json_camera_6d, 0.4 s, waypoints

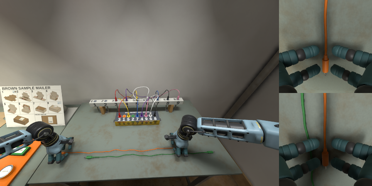R 215 323 552, -4 81 58, -4 -58 81, 16, tips 19 -16 109, 19 16 109, -19 16 109, -19 -16 109. L -416 340 529, 4 81 59, 5 59 -81, 17, tips 19 16 109, 19 -16 109, -19 -16 109, -19 16 109. Base. Camera 1394, 0 -81 -59
{"right": {"position": [0.215, 0.323, 0.552], "rotation": [-0.998, -0.013, -0.055, -0.037, -0.582, 0.813], "gripper": 0.016, "thumb": [0.019, -0.016, 0.109], "index": [0.019, 0.016, 0.109], "middle": [-0.019, 0.016, 0.109], "ring": [-0.019, -0.016, 0.109]}, "left": {"position": [-0.416, 0.340, 0.529], "rotation": [0.998, -0.064, 0.014, 0.049, 0.586, -0.809], "gripper": 0.017, "thumb": [0.019, 0.016, 0.109], "index": [0.019, -0.016, 0.109], "middle": [-0.019, -0.016, 0.109], "ring": [-0.019, 0.016, 0.109]}, "base": [0.000, 0.000, 0.000]}

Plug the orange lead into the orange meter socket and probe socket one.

{"right": {"position": [0.216, 0.340, 0.563], "rotation": [-0.998, -0.015, -0.054, -0.035, -0.582, 0.812], "gripper": 0.016, "thumb": [0.019, -0.016, 0.109], "index": [0.019, 0.016, 0.109], "middle": [-0.019, 0.016, 0.109], "ring": [-0.019, -0.016, 0.109]}, "left": {"position": [-0.416, 0.357, 0.541], "rotation": [0.998, -0.064, 0.013, 0.048, 0.585, -0.810], "gripper": 0.017, "thumb": [0.019, 0.017, 0.109], "index": [0.019, -0.017, 0.109], "middle": [-0.019, -0.016, 0.109], "ring": [-0.019, 0.017, 0.109]}, "base": [0.000, 0.000, 0.000]}
